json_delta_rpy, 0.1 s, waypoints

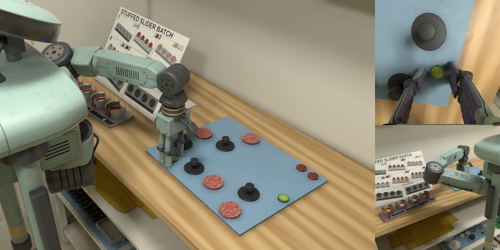R 535 -13 26, 0 0 -100, -99 -11 0, 46. Base. Camera -61 -776 757, 54 64 -54, 77 -64 2

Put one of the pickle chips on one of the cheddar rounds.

{"arm": {"position": {"x": 0.1, "y": 0.2, "z": 0.7}, "rotation": {"roll": 0.2, "pitch": 0.1, "yaw": 0.1}, "grip": 0.23}, "base": {"forward": -0.1, "left": 0.0, "turn_left": 0.0}}
